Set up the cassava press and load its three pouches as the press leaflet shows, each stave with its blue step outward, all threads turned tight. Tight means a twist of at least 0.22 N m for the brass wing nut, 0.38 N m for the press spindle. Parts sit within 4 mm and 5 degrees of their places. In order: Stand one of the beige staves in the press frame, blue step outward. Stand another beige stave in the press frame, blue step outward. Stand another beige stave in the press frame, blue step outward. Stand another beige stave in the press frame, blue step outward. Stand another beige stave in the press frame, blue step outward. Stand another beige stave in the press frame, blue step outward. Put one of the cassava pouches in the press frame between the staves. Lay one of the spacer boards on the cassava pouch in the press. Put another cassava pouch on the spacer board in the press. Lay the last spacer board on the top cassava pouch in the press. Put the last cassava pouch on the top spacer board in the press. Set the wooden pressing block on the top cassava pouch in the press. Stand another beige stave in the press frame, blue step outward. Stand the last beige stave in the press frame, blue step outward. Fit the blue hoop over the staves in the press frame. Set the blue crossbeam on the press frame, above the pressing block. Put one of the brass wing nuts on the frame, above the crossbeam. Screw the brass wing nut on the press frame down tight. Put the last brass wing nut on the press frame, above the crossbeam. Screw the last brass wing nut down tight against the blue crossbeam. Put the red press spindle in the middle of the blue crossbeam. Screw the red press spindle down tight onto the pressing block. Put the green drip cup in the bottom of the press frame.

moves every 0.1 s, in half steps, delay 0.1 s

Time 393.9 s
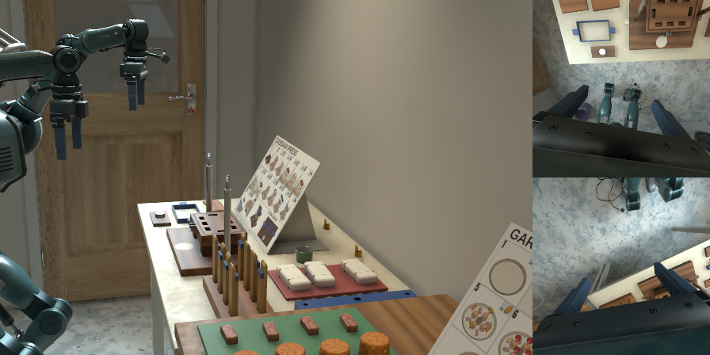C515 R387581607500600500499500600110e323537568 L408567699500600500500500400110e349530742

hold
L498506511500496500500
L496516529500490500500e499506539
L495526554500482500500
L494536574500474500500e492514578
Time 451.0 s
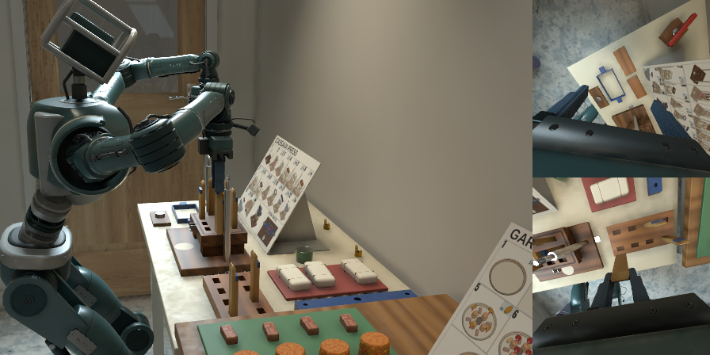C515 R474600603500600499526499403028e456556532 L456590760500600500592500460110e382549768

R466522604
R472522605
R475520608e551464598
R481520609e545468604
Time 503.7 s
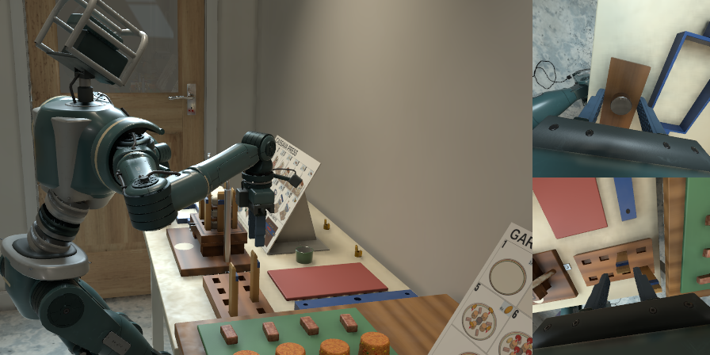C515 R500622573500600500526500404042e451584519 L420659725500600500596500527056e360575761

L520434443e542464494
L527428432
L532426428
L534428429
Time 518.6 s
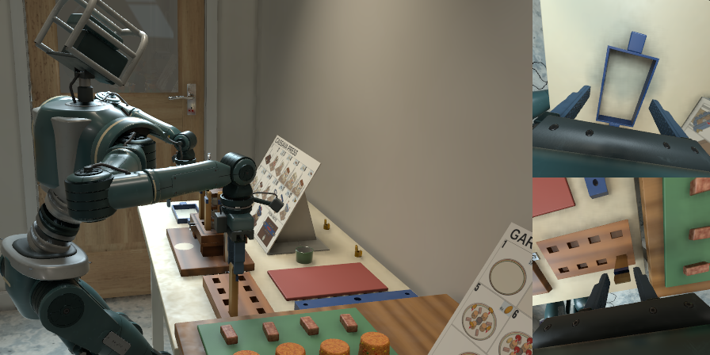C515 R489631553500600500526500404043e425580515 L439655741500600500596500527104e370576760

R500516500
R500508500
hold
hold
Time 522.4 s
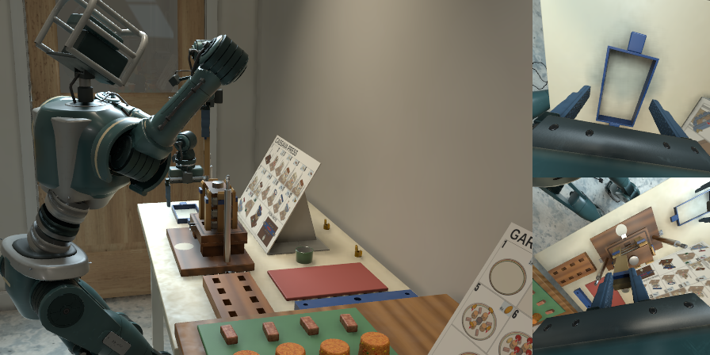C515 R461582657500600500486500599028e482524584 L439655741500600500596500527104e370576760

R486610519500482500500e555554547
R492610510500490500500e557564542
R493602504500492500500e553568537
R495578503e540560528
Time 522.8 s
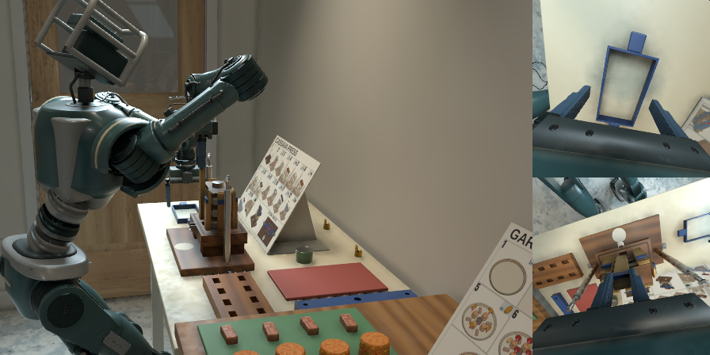C515 R459602660500600499477501597028e491533592 L439655741500600500596500527104e370576760

R497552502503498501500e528546517
R498526501e514526507
R500508500
hold
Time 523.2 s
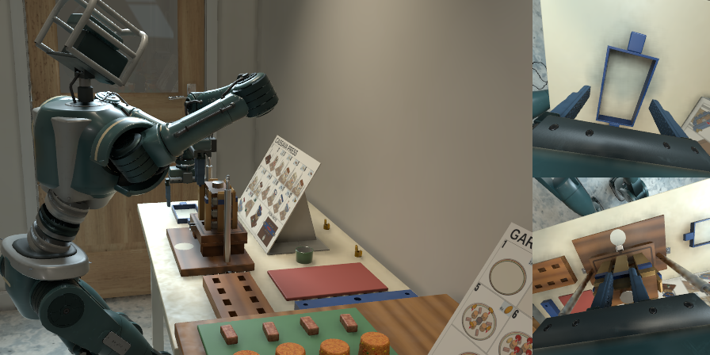C515 R458612660500600501475499597028e497543596 L439655741500600500596500527104e370576760

hold
R508506502497496499500
R517514503
R517520503497496499500
R508522502500498500500
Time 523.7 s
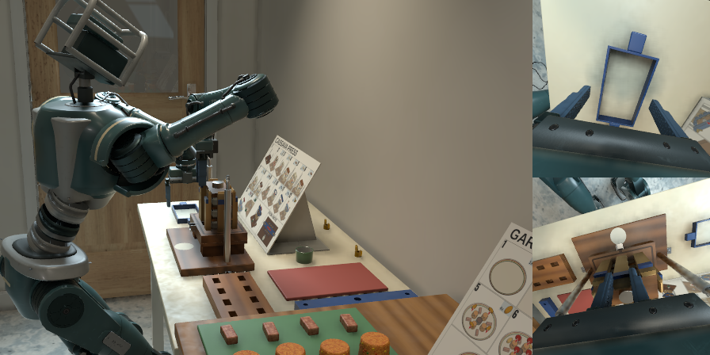C515 R461614661500600499473501596028e498544597 L439655741500600500596500527104e370576760

R503524501
R500526500e507516507
R502526499e509520506
R500522500e507518507
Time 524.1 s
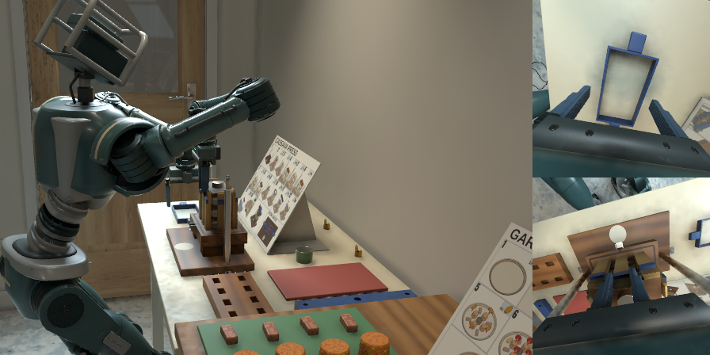C515 R461618661500600500473500596028e499546598 L439655741500600500596500527104e370576760

R500514500
hold
hold
R502504499500500500510
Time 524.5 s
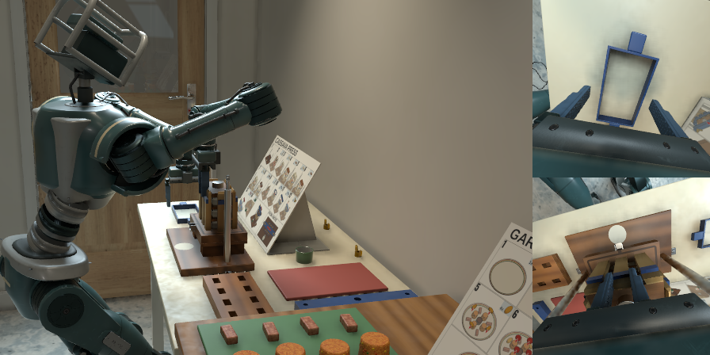C515 R461620661500600500473500596028e500548598 L439655740500600500596500527104e370576760

R502504499500500500508
hold
hold
R500496500 L500502500
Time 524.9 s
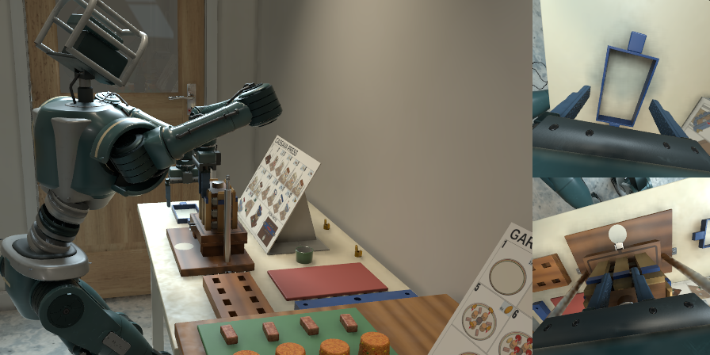C515 R461621661500600500473500596036e500548598 L439655740500600500596500527104e370576760

R500478500 L503512501
R500454500e486470490 L506524501
R500436500e477454484 L504532499
R502424499500502500500 L503532501500498500500
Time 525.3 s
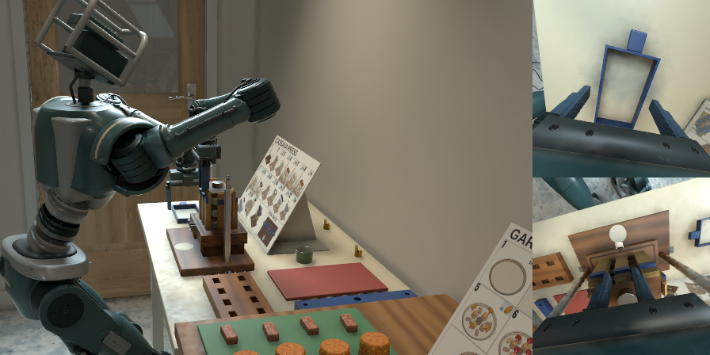C515 R461613661500600500473500596036e497543596 L440659741500600500596500527104e372578760

R503418483500512500500 L500528500
R510416465500526500521 L503518501500500500473
R518434433498546501500e486490413 L500510500
R525456411498562501500e488508392 L500506500
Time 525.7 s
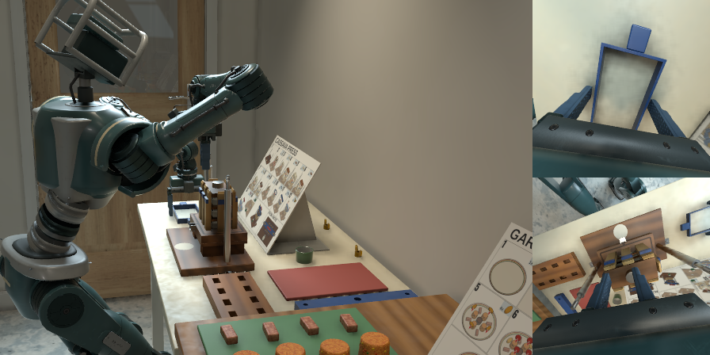C515 R463597653500600500490500600047e493537584 L440663741500600500596500527090e373580759

R527470400501570502500e483522381
R526472399500570500500e477530383
R526472399498570501500e475544390
R529472399498570501500e473554398
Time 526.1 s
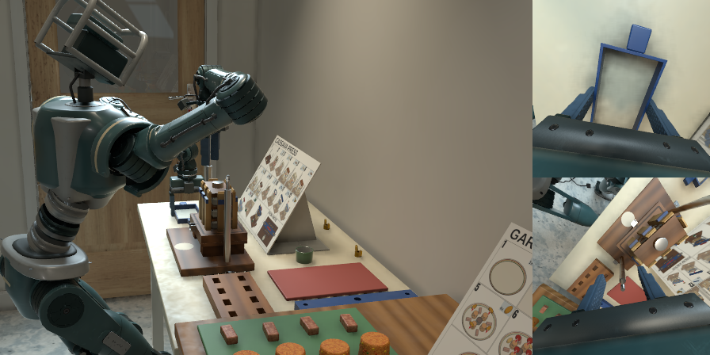C515 R469590632500600500540500592057e489544560 L440663741500600500596500527086e373580759

R530472401498570501500e472562408
R531476402497572499500e474568421
R536482409497572499500e478574435
R539490418497568499500e480570448
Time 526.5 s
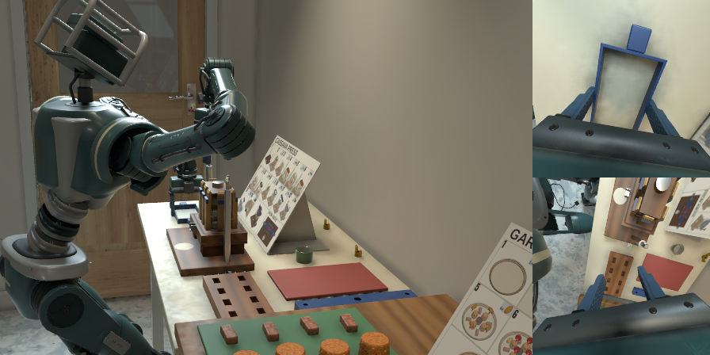C515 R476585612500600501579500561057e484558542 L440663741500600500596500527086e373580759

R534496439498552501500e478546464
R525500462497536499500e478518474
R519500475497528499500e477500479
R519502478499524498500e477500479
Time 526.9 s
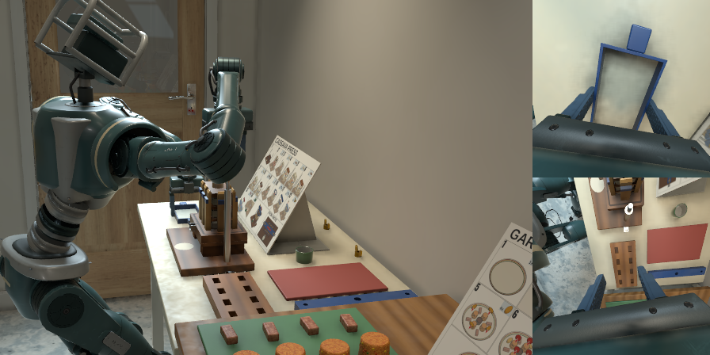C515 R482584602499600500594500534057e479565536 L440663741500600500596500527086e373580759

R521502477499524498500e474498479
R523504473500528500500e471500478
R531508467500536500500e468502478
R539512465499542498500e471506478
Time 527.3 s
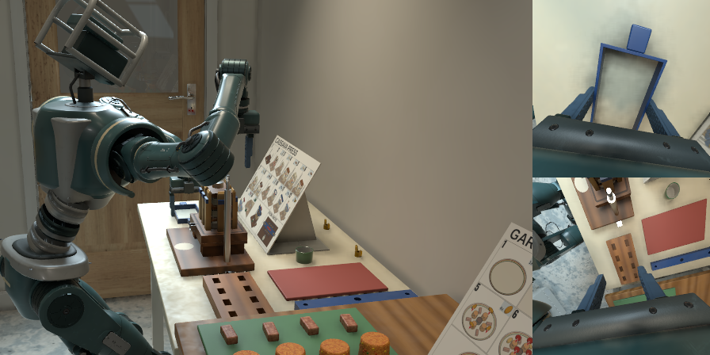C515 R487585596500600501599500513057e474565531 L440663741500600500596500527086e373580759

R545518463497548499500e458484477
R557526460498558501500e432448473
R568538457500568500500e426426482
R578548462499570498500e457442497
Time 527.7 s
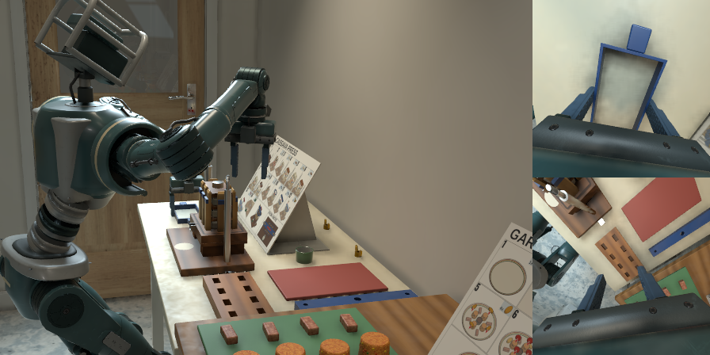C515 R498590588499600500596501472057e462557526 L440663741500600500596500527086e373580759

R584554471499568498500
R586562481500566500500
R589568489500566500500
R589572493499564498500
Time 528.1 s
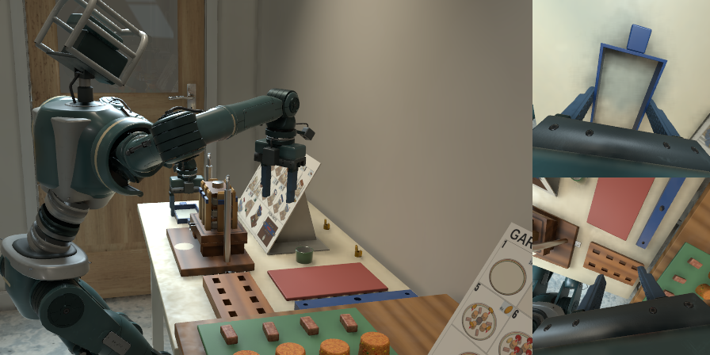C515 R516602584499600500572501430057e466556529 L440663741500600500596500527086e373580759

R589572496499562498500
R590570498499562498500e563558526
R584566497499558498500e558566526
R569558495500550500500e542544523
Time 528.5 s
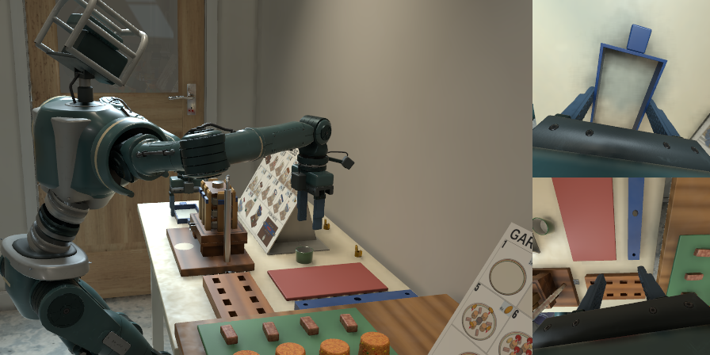C515 R532615583500600500540500408057e475563532 L440663741500600500596500527086e373580759

R556548494500542500500e529498526
R552542495499538498500e526456536
R559546495499542498500e533444550
R569554495501548497500e540456560
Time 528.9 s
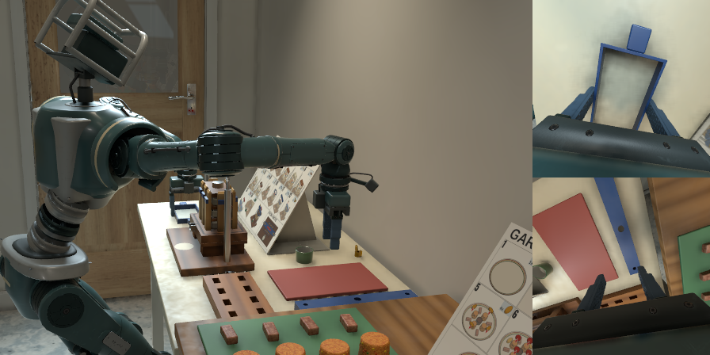C515 R546626581499600499506499400057e484561541 L440663741500600500596500527086e373580759

R562548495502542499500e538480554
R544534497502530499500e530500538
R522518500502516499500e515502519
R508508502e504500507
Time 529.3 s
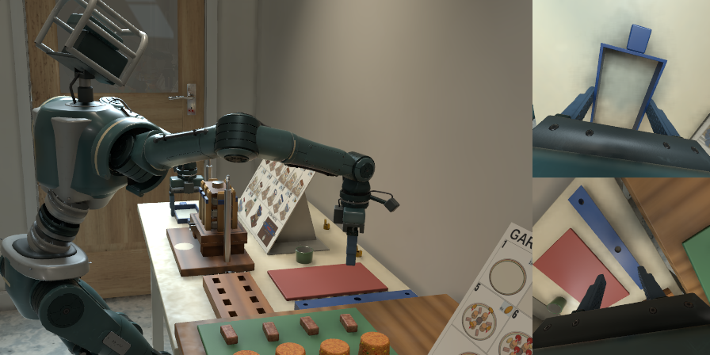C515 R555633581499600500484500401057e489558549 L440663741500600500596500527086e373580759

hold
hold
L498480497
L498456489
L494434466
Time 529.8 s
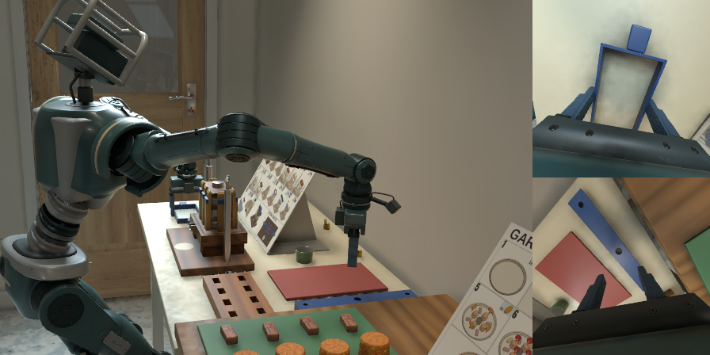C515 R556634581500600500483500401057e490558550 L440661740500600500596500527086e372579760

L487426441
L484422429e502460496
L486422425e510456493
L492420423
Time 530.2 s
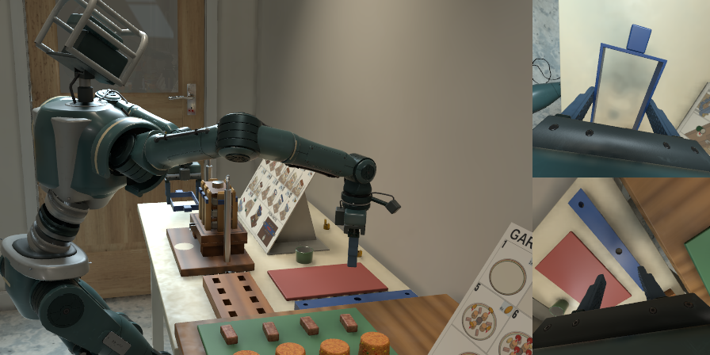C515 R556634581500600500483500401057e490558550 L438648730500600500596500527086e371573759

L496420421
L500418423
L503418426
L509418427
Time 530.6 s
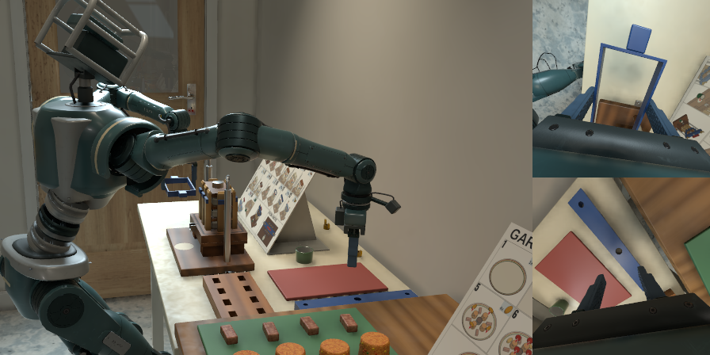C515 R556634581500600500483500401057e490558550 L436629712500600501596500527086e377562756

L514416428e543446471
L520418429e544442466
L524418431499500498500
L530420430
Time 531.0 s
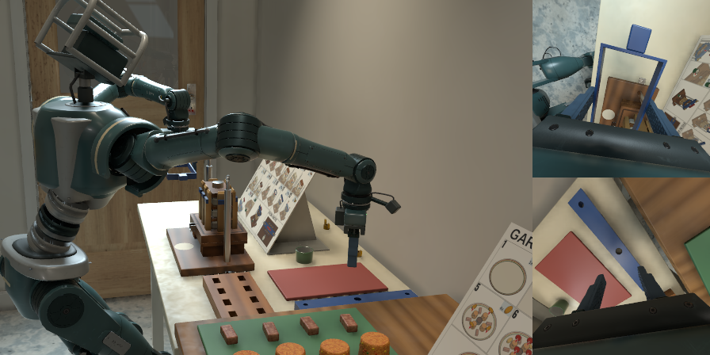C515 R556634581500600500483500401057e490558550 L439614699500600500596500527086e385553751

L536424431
L546432428
L557444426
L566464425
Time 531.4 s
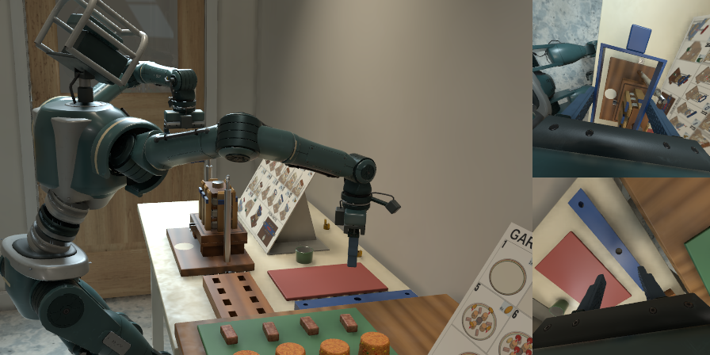C515 R556634581500600500483500401057e490558550 L446598684500600500596500527086e396544741

L574484427e570486425
L580510432e568500426
L578536444e566516432
L560564460
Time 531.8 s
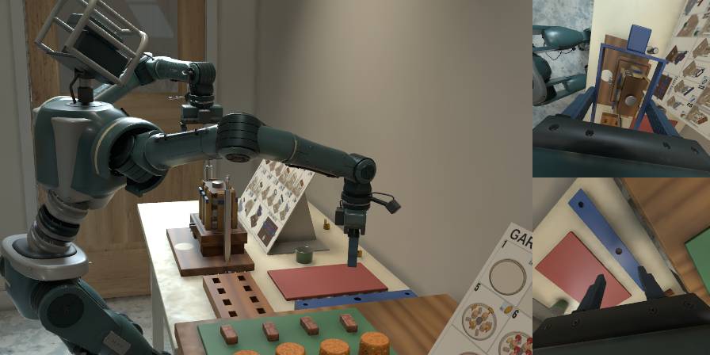C515 R556634581500600500483500401057e490558550 L463595668500600500596500527086e414543722

L538578477
L521568491
L512546497
L505524497
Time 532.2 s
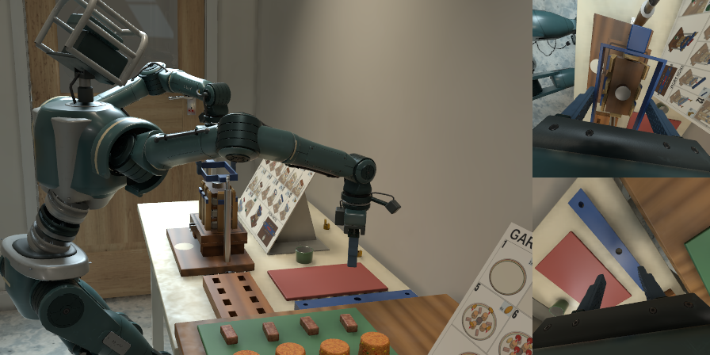C515 R556634581500600500483500401057e490558550 L470609663500600500596500527086e420549719

hold
hold
hold
L499508503
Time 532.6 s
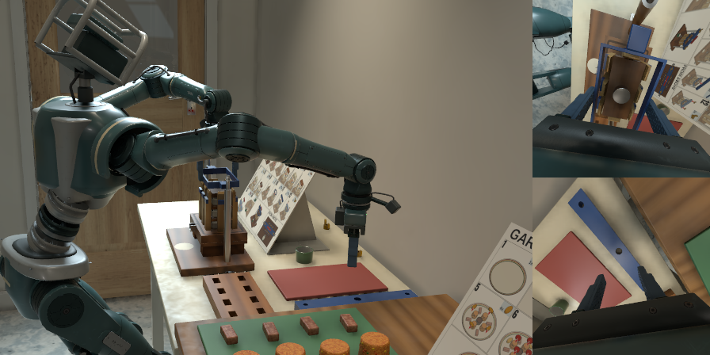C515 R556634581500600500483500401057e490558550 L471611663500600500596500527086e420550719

L499518503
L498522501
L500520500
L500522500
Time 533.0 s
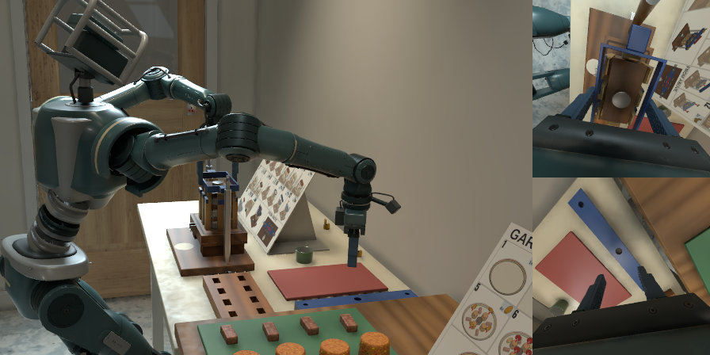C515 R556634581500600500483500401057e490558550 L471615663500600500596500527086e421551719

L500526500
L500524500
L500518500
hold
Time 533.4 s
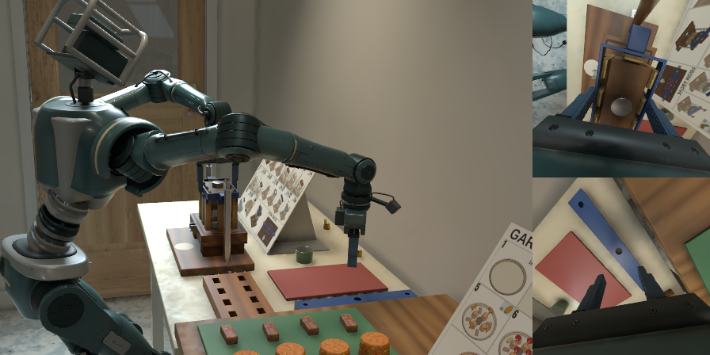C515 R556634581500600500483500401057e490558550 L471619663500600500596500527086e422554720

hold
L500504500
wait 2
R499500498
R499498496500502500500
R499496491
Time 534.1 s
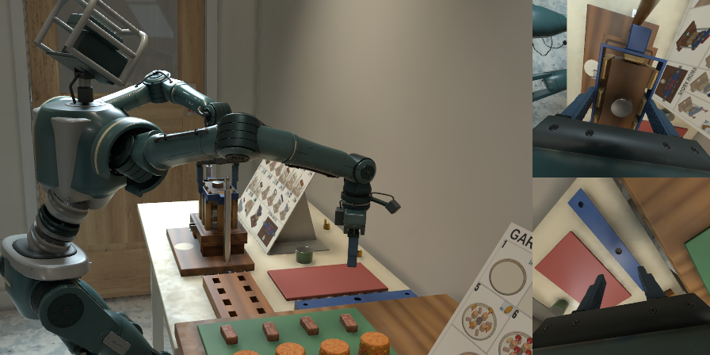C515 R555634581500600500483500402057e490558550 L471619663500600500596500527086e422554720

R499494488499502498500
R496492483
R496490479
R496490476500502500500e489496488
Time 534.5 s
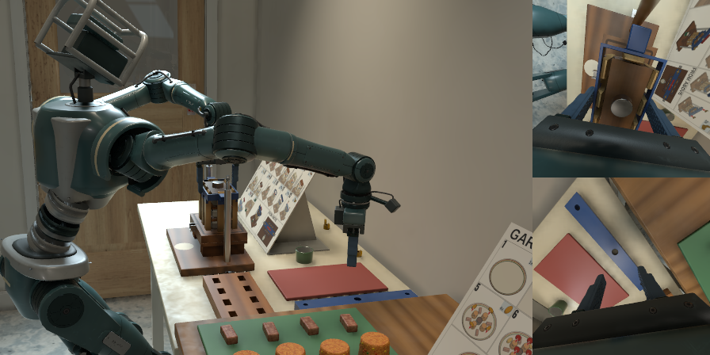C515 R555632578501600500482500402057e489558548 L471619663500600500596500527086e422554720

R495488474e487494487
R491488472500502500500e483498482
R489492469500502500500
R489494469500504500500
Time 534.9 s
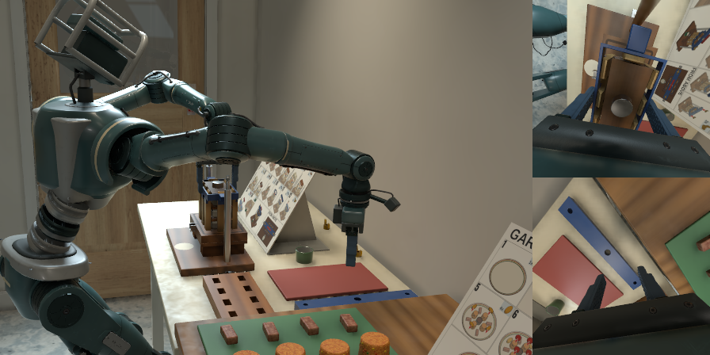C515 R553629571501600500480500402057e485559543 L471619663500600500596500527086e422554720

R486494471501502502500
R483496475502502503500
R483498475502500503500
R481502479502500503500e483516478
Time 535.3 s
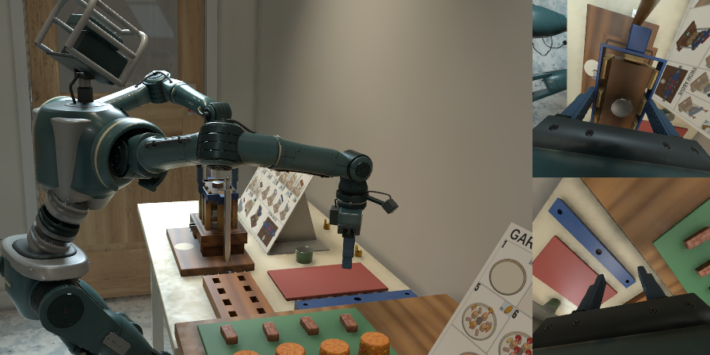C515 R551628566500600501478501402057e482560539 L471619663500600500596500527086e422554720

R482504483502498503500e486524478
R482508491503498505500e488526482
R481510496505496504500e489526483
R481512501505494504500e489532483
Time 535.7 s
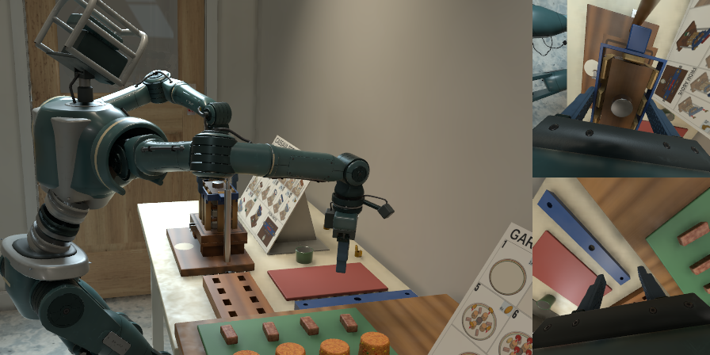C515 R546630562497600504480503402057e478566534 L471619663500600500596500527086e422554720

R484510508505492504500e495532489
R486510514505492504500e497530492
R487510521505490504500e498532494
R489510524502488503500e504530499
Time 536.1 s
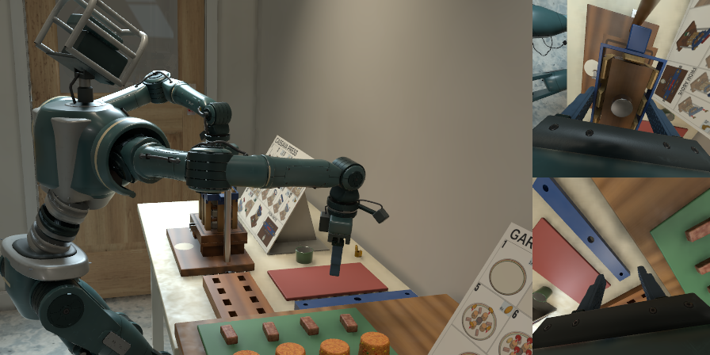C515 R543632565494600508485507401057e477572532 L470619663500600500596500527086e422554720

R493506529502488503500e508528502
R494504531502486503500e508526504
R497498535503484501500e513522506
R498496537502484499500e513520508
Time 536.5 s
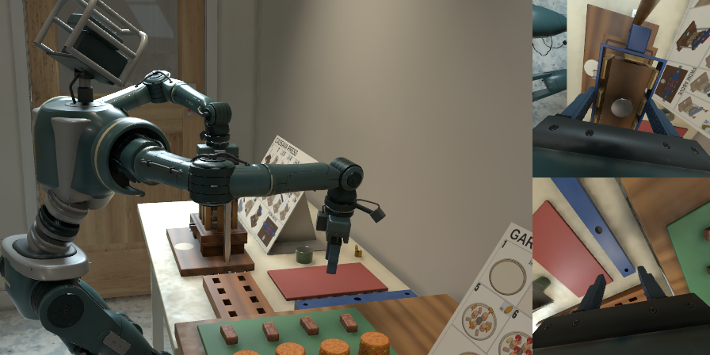C515 R542633570492599509494508401057e478576533 L470619663500600500596500527086e422554720

R499492539502484499500e515518512
R501490538499484498500e516518513
R503486537499484498500e516512513
R504484536498486497500e517504515 Le500496500
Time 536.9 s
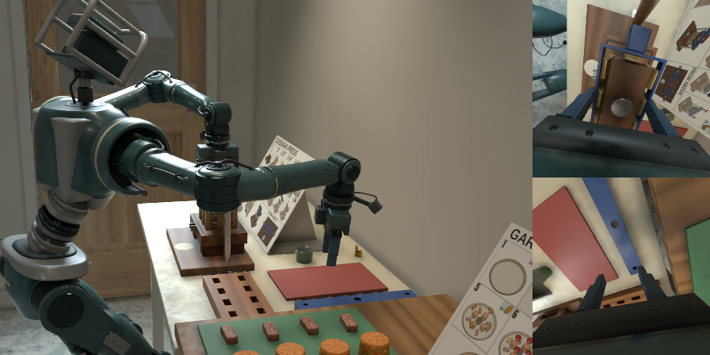C515 R541631578492599508506508400057e481580535 L471619663500600500596500527086e422554720

R505482533497486495500e514500514 Le499498498
R505478533497486495500e516502513
R506476530497486495500e516500513
R505478526497488495500e513496513 Le499498498
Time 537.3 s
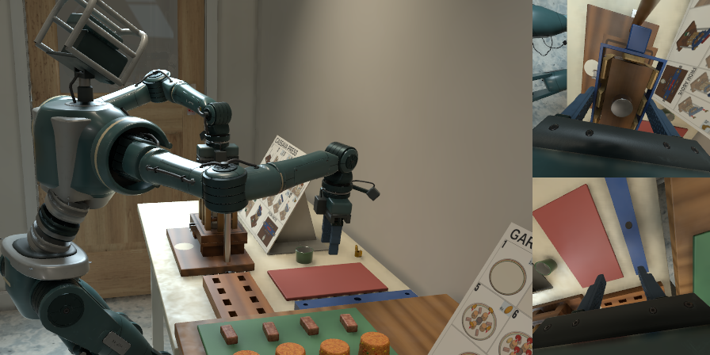C515 R542627585495600505517506402057e485581539 L471619663500600500596500527086e422553719

R504480521497490495500e511496509
R505478518497490495500e511496509
R504482517497492495500e510494508
R503482512497494495500e507492507
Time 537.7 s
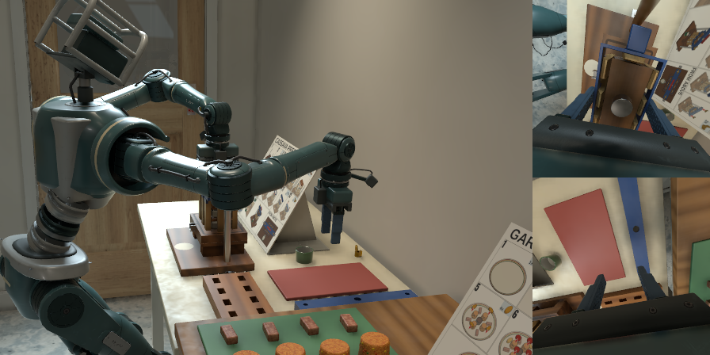C515 R543623589498600502524503403057e487580541 L471619663500600500596500527086e422552719

R503486508496494498500e506494506 Le499508503
R503490508498494497500
R502492506
R501494504
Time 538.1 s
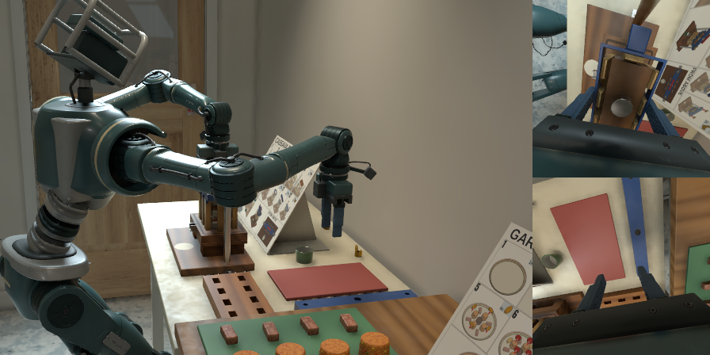C515 R543620591500600500527500404057e488579542 L471619663500600500596500527086e422553719

R501498502
hold
hold
hold
L500506500499500498512
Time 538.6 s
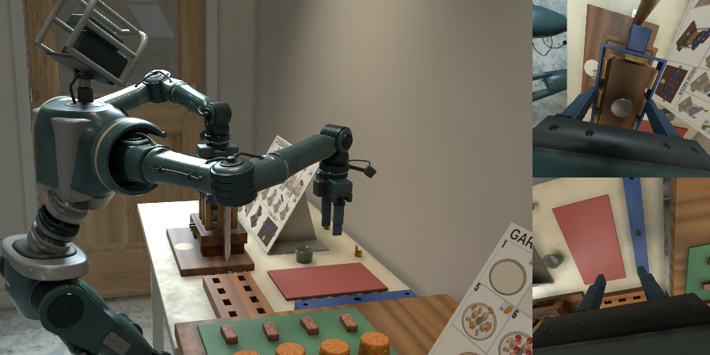C515 R544620591500600500527500404057e488579542 L470619663500600500596500527086e422553719

hold
L501502502
hold
R502502499 L500496500
R508516494 L500478500
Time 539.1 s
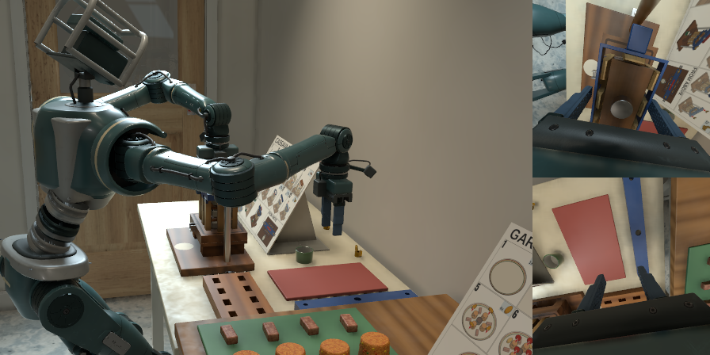C515 R544620591500600501527500404057e488579542 L471620663501600499596500527098e422554720

R517534489498500501500 L497456507
R527558482 L486450536
R536574478 L469456569
R541584475 L458466593
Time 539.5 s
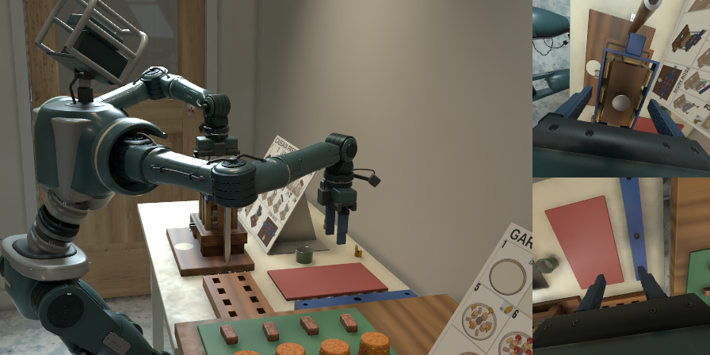C515 R548629588499600500527500404057e489581544 L469612668501600500596499527098e416550726

R542586472 L453470599
R542582472499498498500 L452474601e424492570
R538574475 L451476603501500502500e420492563
R529556483 L452476601
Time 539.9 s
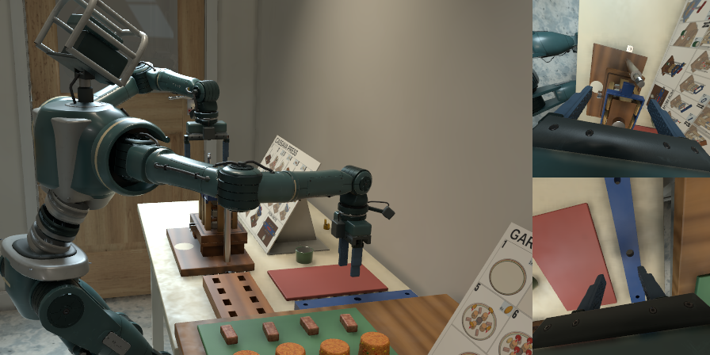C515 R557646582499600499528500404057e492584548 L459605688501600499596499527098e400548741

R519536489 L452476601
R509516496 L452474601
L452474601
L452474601501500502500
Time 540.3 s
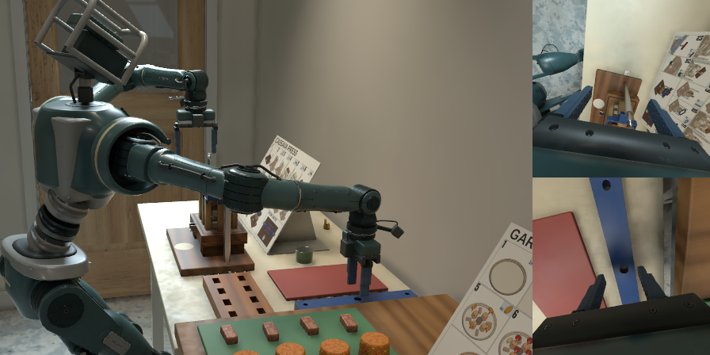C515 R560653580500600499528500404057e493585549 L450601707501600499596499527098e387549749

R500500500 L454476600e425508524
L452474601
L452474601
L456476596
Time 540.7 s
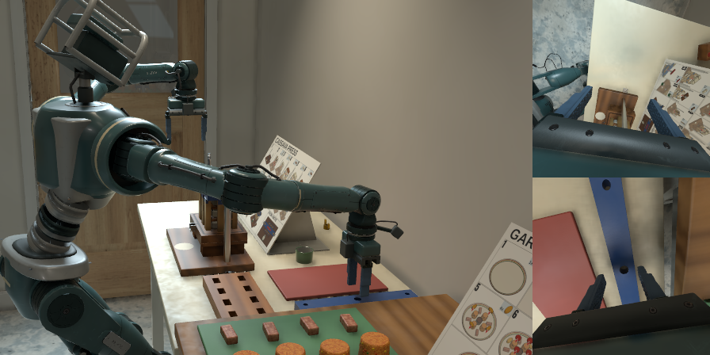C515 R560653580500600499528499404057e493585549 L439595731501600499596499527098e366553755

L459480590501500502500
L469484569
L479488545
L491494523
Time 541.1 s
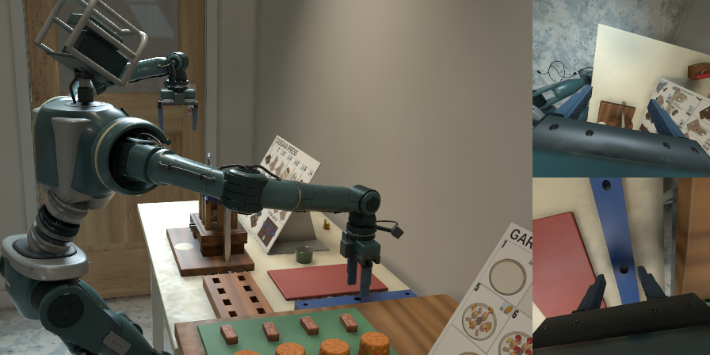C515 R560653580500600499528499404057e493585549 L432591746500600499596500527098e359555757

L496498508
hold
hold
R499512496500502500500
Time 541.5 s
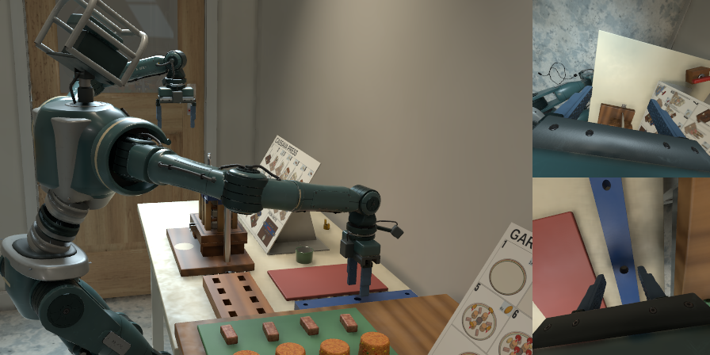C515 R560653580500600499528499404057e493585549 L430590749500600500596500527098e358556757

R499526491500504500500
R499534491500504500500
R499534496500504500500
R499528498
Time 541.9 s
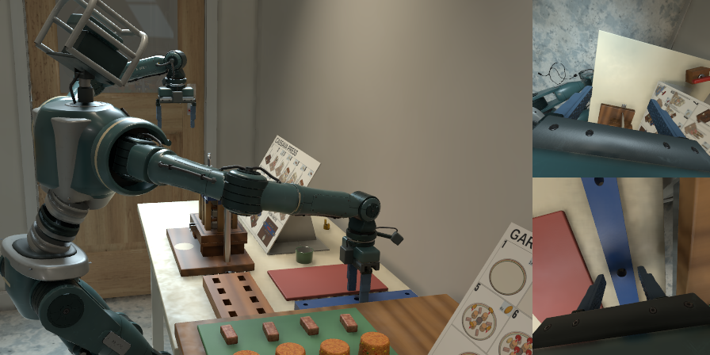C515 R560658579500600499525499403057e493587550 L430590749500600500596500527098e358556757

R500522500500500500477
R499512498
R500506500
hold
